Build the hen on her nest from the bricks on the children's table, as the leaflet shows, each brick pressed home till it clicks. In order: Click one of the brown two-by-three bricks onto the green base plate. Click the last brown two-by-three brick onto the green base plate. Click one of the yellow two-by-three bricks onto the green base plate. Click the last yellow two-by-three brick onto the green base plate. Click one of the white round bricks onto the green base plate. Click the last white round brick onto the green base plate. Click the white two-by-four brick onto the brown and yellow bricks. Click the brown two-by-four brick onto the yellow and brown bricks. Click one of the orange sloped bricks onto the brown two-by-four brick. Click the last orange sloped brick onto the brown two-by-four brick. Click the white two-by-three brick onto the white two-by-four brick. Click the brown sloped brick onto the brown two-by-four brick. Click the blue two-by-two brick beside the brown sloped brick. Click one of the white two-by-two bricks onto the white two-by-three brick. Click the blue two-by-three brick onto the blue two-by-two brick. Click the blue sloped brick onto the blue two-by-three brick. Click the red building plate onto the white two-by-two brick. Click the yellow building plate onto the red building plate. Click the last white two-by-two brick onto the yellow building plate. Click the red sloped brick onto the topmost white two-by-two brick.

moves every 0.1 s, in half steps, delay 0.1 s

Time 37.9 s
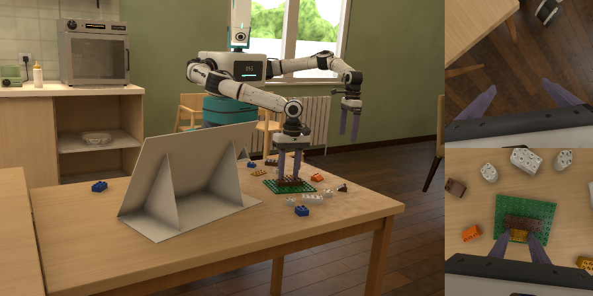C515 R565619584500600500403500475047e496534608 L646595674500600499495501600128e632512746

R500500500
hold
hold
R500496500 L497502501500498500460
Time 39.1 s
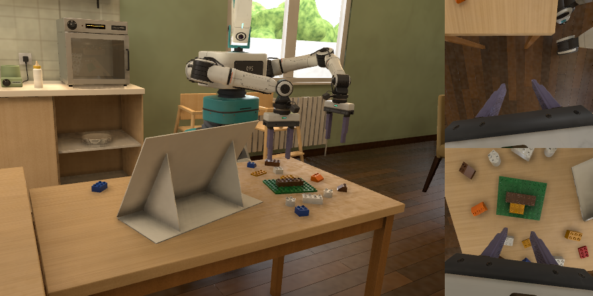C515 R555600603501600499403501475063e479521605 L629600672501600500428500569072e630507743

R478476543 L436516495500420500500
R486486527 L436518495500420500500
R494494513 L439516494499422502500
L437516496499422502500e480482469
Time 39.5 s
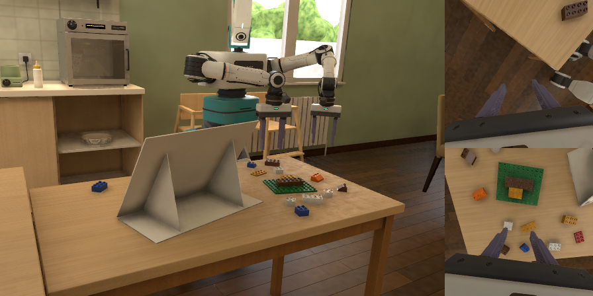C515 R550596611501600499403500475063e476520605 L614604671501600500401501515072e627504737

L435516496500420500500e481488468
L436516495500420500500e488504472
L439516494499422502500
L440516495499426502500
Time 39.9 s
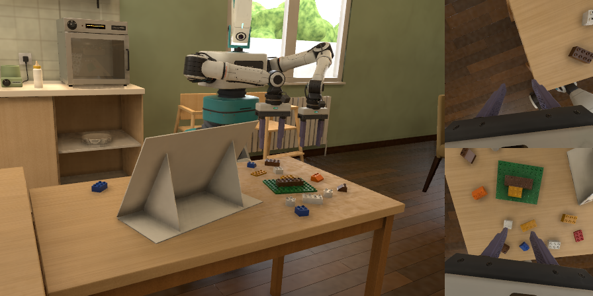C515 R550596611500600500403500475063e476520605 L600608670501600500411500455072e623503730

L447512495500434500500
L459510496500446500500
L471508497499462502500
L481504499499478502500
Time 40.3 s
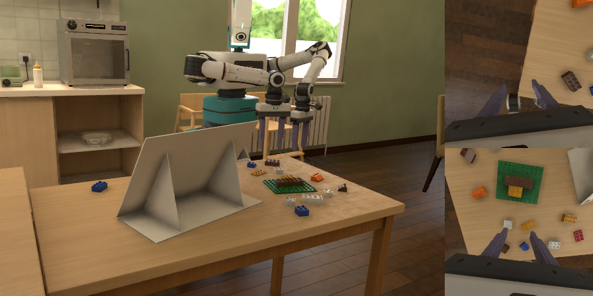C515 R550596611500600500403500475063e476520605 L590610669501600500440500420072e618501724

L491502499500490500500
hold
hold
hold
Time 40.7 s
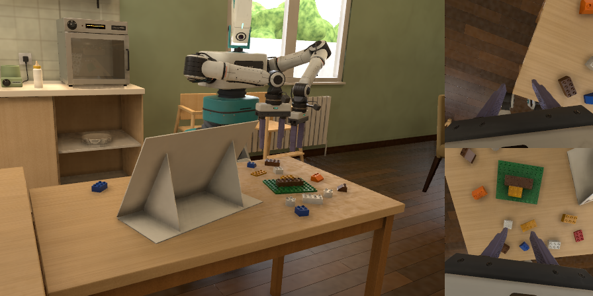C515 R550596611500600500403500475063e476520605 L588611669501600500446500416072e618501723

B496500496
B486500485
B473501470
R494498501 L496498502500500500500 B460502456
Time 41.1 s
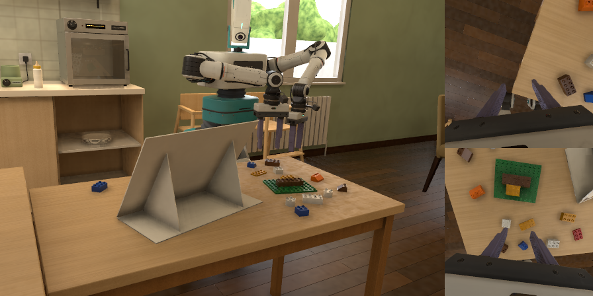C515 R544596613500600500402500478063e466520611 L583611669500600500443500418072e613501723

R494498501 L497498501 B450502446
B444503439
B441503435
B443503436
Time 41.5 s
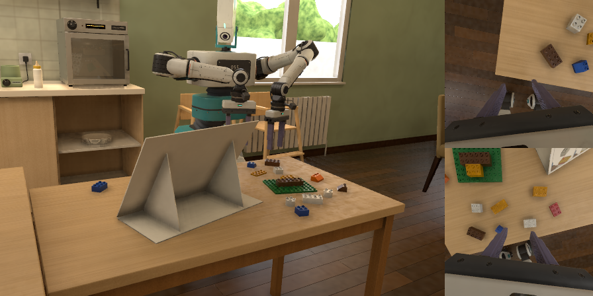C515 R507596626500600500400500495063e428520639 L556611674500600500430500429072e594501722

L500500500 B448503442
B456503451
B467502463
B481501478
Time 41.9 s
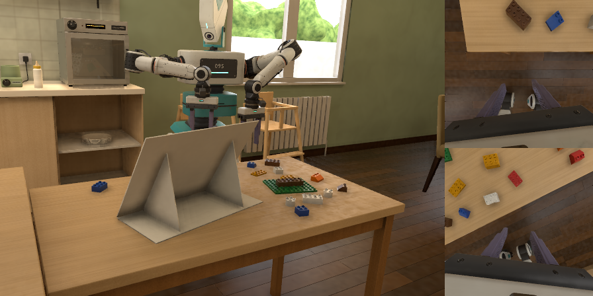C515 R475595645500600499401501512063e402520668 L531610684500600500419500442072e578501724

R504502498 L503502499 B495500492
R504502498502500501500 B508500495
B519499490
B529499481
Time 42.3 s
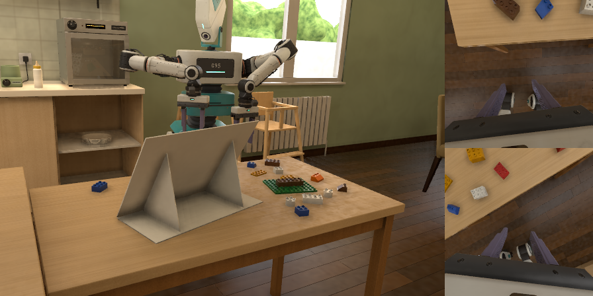C515 R471595646500600499401500516063e400520668 L528611683500600500417500445072e578501719

B538499474
B546499468
B553498464
R498502499 B559498460
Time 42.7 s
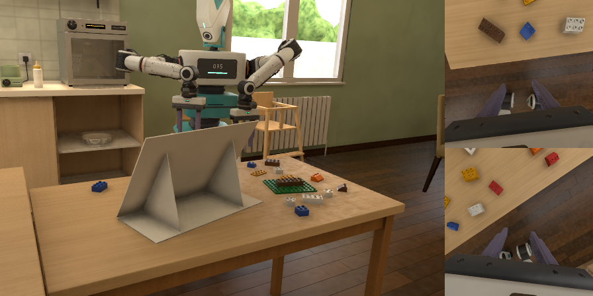C515 R466595630500600500403500524063e396520657 L526611662500600500412500452072e578501691

L498500499 B563498458
B564497456
B563497456
B562497458
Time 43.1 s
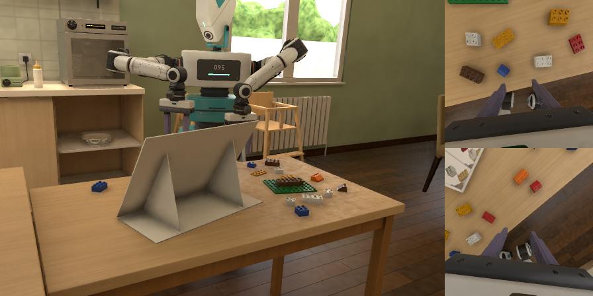C515 R454596605500600500407500537063e389520642 L519611629500600500407500464072e574501651

B558498461
B552498464
B545499469
B537499475
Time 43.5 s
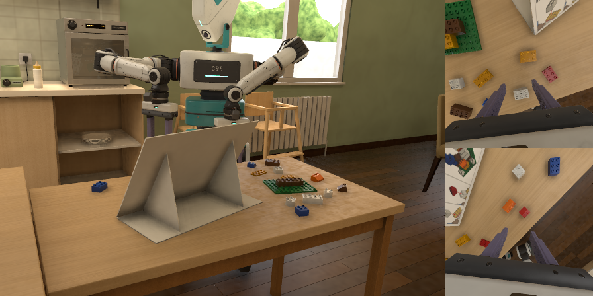C515 R442596586500600500412500548063e382520630 L508611602500600500403500475072e567501618

B527499482
R502498501 L502500501 B517500488
R502498501
hold
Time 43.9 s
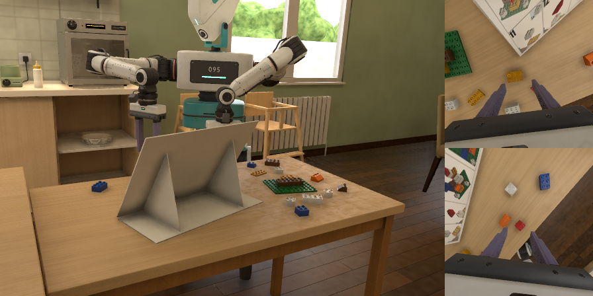C515 R436596577500600500415500552063e379520626 L503611590500600500402500480072e563501607

hold
hold
hold
hold
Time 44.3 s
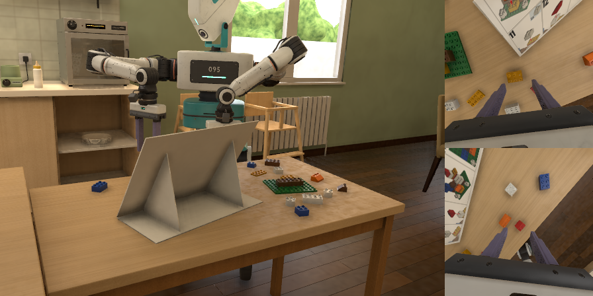C515 R436596578500600500415500552063e379520626 L503611591500600500402500480072e564501607

hold
L508510491500498500500
L517520483
L515532481500498500500e513532492
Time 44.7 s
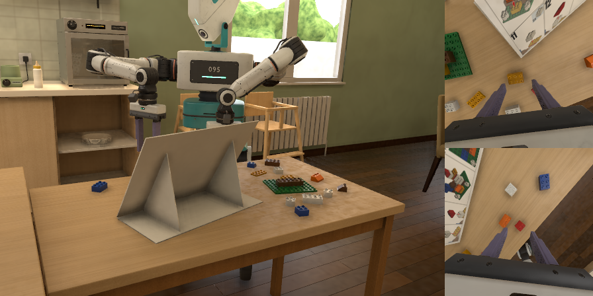C515 R436596578500600500415500552063e379520626 L505613589500600500402500479072e565503607

L512540486500498500500e515546489
L507534493
L501522498500500500460
L499510502500500500460
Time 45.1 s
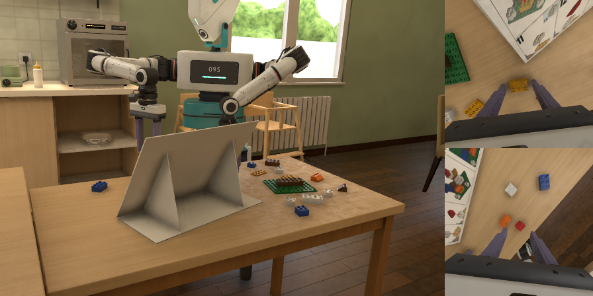C515 R436596578500600500415500552063e379520626 L507620587500600500402500479072e566510605

L500502500500500500460
hold
L500500500
L500500500500500500460
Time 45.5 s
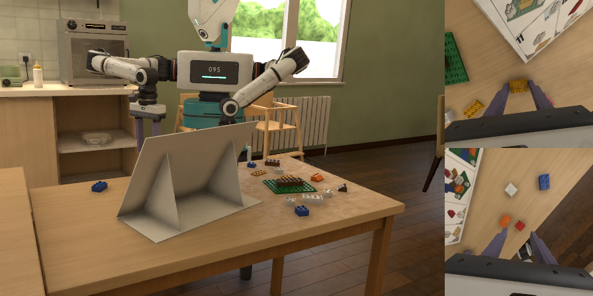C515 R436596578500600500415500552063e379520626 L507620587500600500402500479047e566510605

L500500500500500500490
L500500500500500500490
L500496500500500500490
L500480500
L503458499
L525438493
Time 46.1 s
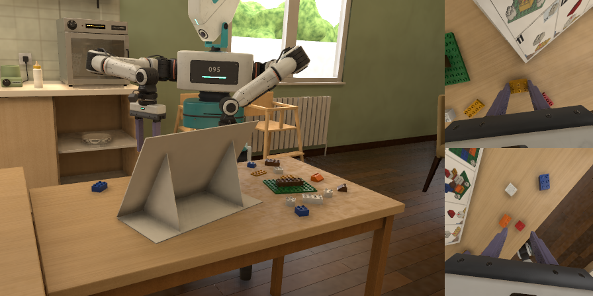C515 R436596578500600500415500552063e379520626 L507617587500600500402500479046e567507606

L552428485500498500500
L578448478
L600474472
L609490468501498498500e588520534
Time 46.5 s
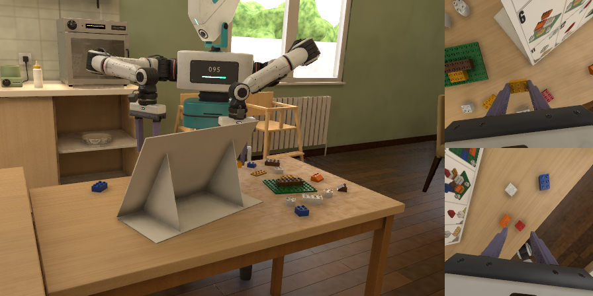C515 R436596578500600500415500552063e379520626 L520605583499600500402499478046e583502613

L610498467e583528535
L610500467500498500500e578534539
L612500468500496500500e569532540
L609504468499496497500
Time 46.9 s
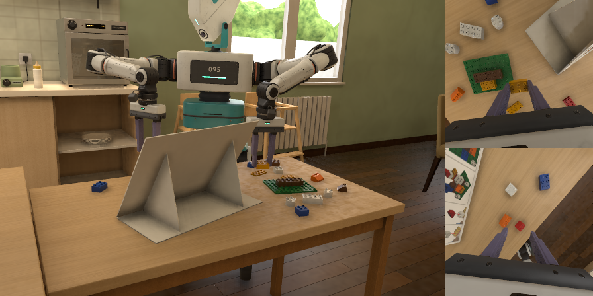C515 R436596578500600500415500552063e379520626 L545604576499600500403499476046e601509622

L604508469
L586518474
L562528480e523536513
L534532489498498499500
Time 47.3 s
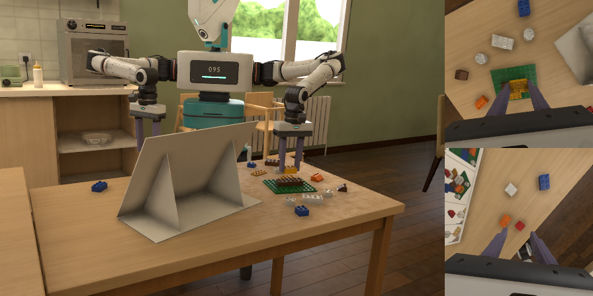C515 R436596578500600500415500552063e379520626 L566607570500600500403500475046e609515627

L514528497
L503514499
L500504500
hold
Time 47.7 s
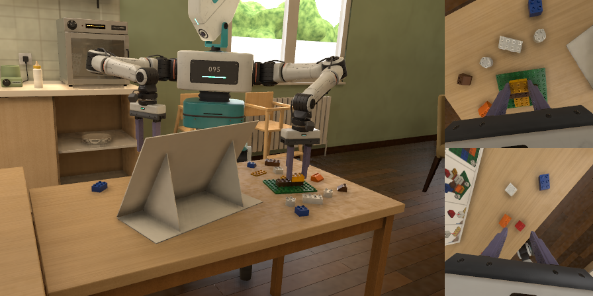C515 R436596578500600500415500552063e379520626 L569611569500600500403500474046e609517627

hold
L498504499
L499510497
L501516498
L500518500
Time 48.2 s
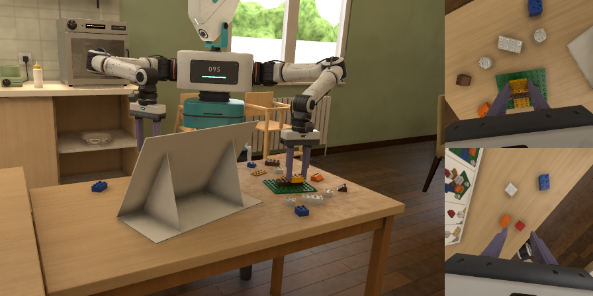C515 R436596578500600500415500552063e379520626 L569613568500600500403500474046e609518626

L499518502
L499518502
L499514502
L500512500
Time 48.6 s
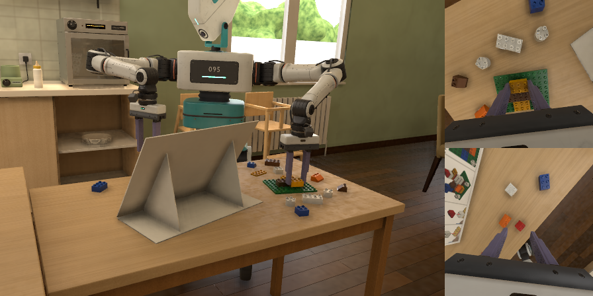C515 R436596578500600500415500552063e379520626 L569617569500600500403500474046e608520626

L500520500
L500526500
L500532500
L500532500
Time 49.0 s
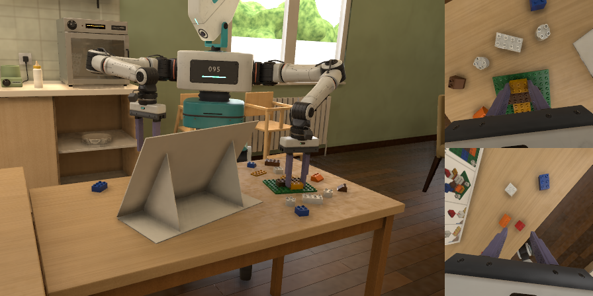C515 R436595578500600500415500552063e379520626 L569619569500600500403500474047e608521625

L502534501
hold
hold
L500518500
L500504500500500500516
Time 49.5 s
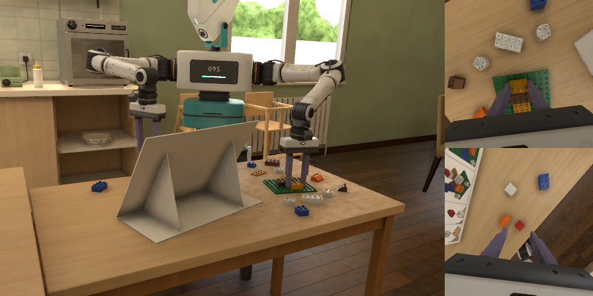C515 R436596578500600500415500552063e379520626 L569619569500600500403500474046e608521625

L500500500
hold
hold
L498496499
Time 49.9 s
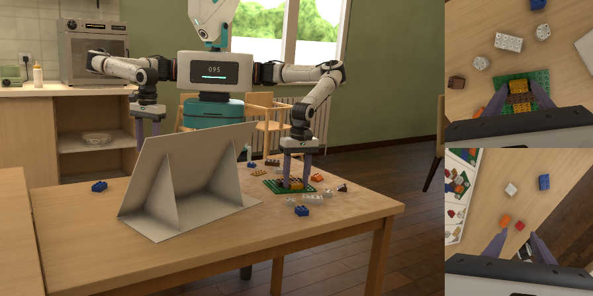C515 R436596578500600500415500552063e379520626 L569619569500600500403500474062e608521625

L501480498500502500500
L508462496502508501494
L535452485502528501500
L562454470500552500500
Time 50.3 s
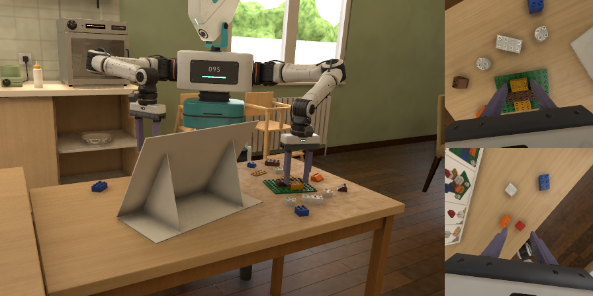C515 R436596578500600500415500552063e379520626 L571613568500600500402500480062e610519627

L578472461500566500500e505498506
L582492459500570500500e500504500
L573502465500562500500
L557508474498550499500
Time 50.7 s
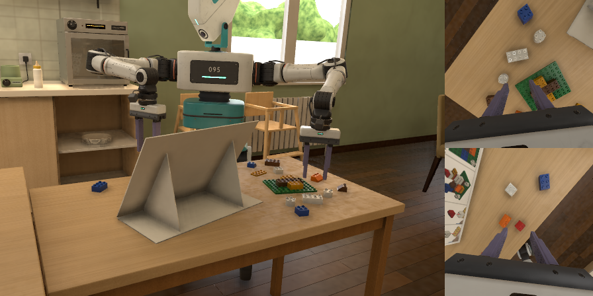C515 R436596578500600500415500552063e379520626 L588608560499600501404499528056e610520628

L537512482498534499500
L521514490499518497500
L509510494
L502504497498502499500
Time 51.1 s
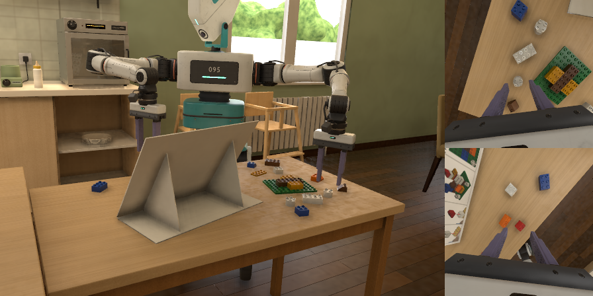C515 R436596578500600500415500552063e379520626 L595610556500600500413500549056e610522627

L500500500
L499500502500500500500
L500502500
L500514500
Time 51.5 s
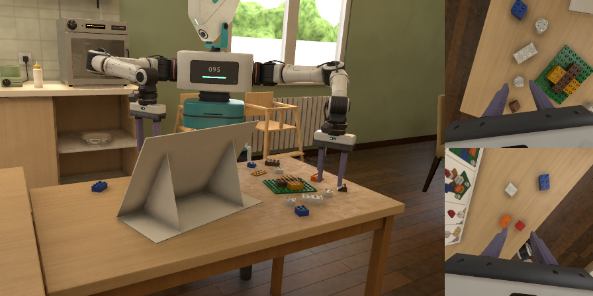C515 R436596578500600500415500552063e379520626 L595611556500600500413500549056e610522627

L500526500
L500536500
L500538500
L499530502
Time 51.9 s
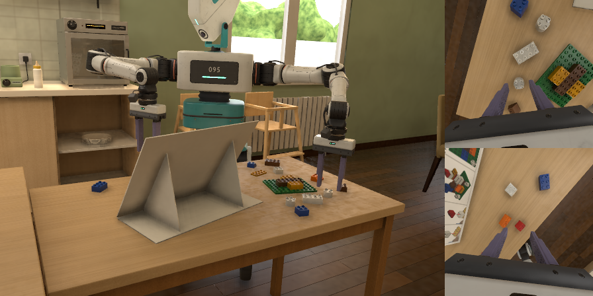C515 R436596578500600500415500552063e379520626 L595617556500600500413500549056e609525626

L500518500500500500460
L500508500500500500460
L500502500500500500460
hold
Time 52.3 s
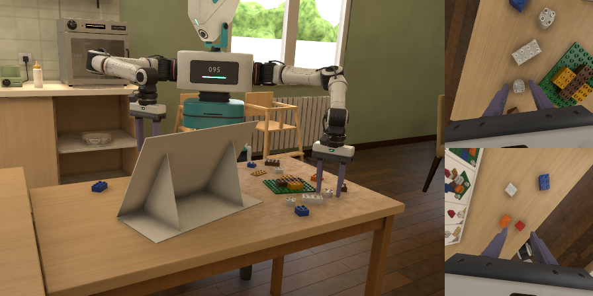C515 R436596578500600500415500552063e379520626 L595620556500600500413500549056e608526625

L500500500500500500460
L500500500500500500469
L500496500
L499482502
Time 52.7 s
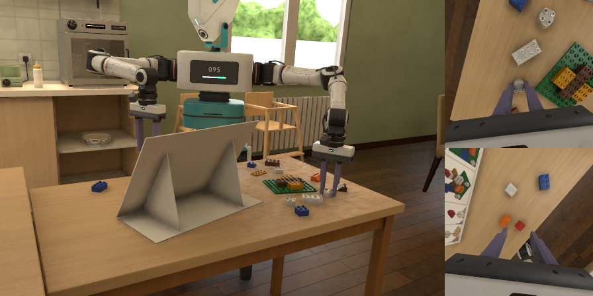C515 R436596578500600500415500552063e379520626 L595620556500600500413500549030e608526625

L497466508500504500500
L487452530500520500500
L473450557500538500500
L461464578502550501500e539476553
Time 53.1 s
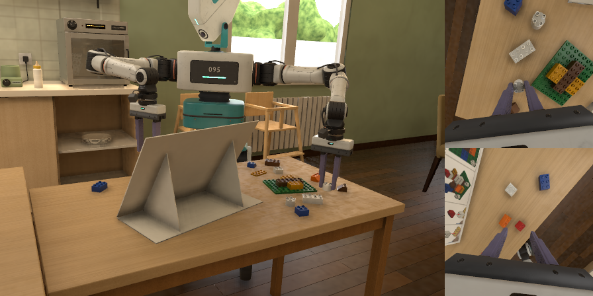C515 R436596578500600500415500552063e379520626 L593612561500600500419501558030e614522632

L455484590502558501500e536486554
L455496593502558501500
L459500588503556499500
L464504573504548501500
